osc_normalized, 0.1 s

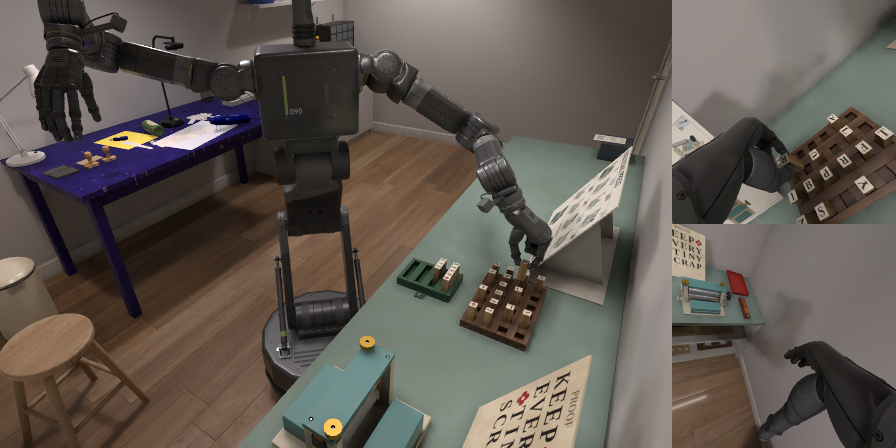R 395 -463 480, 0 0 -100, 100 0 0, 96, tips 15 -12 123, 21 106 124, 4 106 125, -13 107 122, -28 104 102. L 521 455 115, 0 1 -100, -72 -69 -1, 3, tips 15 -34 124, 16 -60 125, 6 -44 67, -10 -40 59, -21 -40 53. Base. Camera 1251 -74 722, -85 10 -52, 13 99 -3

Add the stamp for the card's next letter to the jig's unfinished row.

[0.000, 0.000, 0.000, 0.000, 0.000, 0.000, -1.00, 0.000, 0.000, 0.000, 0.000, 0.000, 0.000, 0.000, 0.000, 0.000, 0.000, 0.000, 0.000, 0.000, 0.000, 0.000, -0.022, -0.066, 0.007, -0.005, -0.004, -0.261, 1.00, 0.000, 0.000, 0.000, 0.000, 0.000, 0.000, 0.000, 0.000, -0.010, 0.000, 0.000, 0.000, 0.000, 0.000, 0.000, 0.000, 0.000, 0.000]
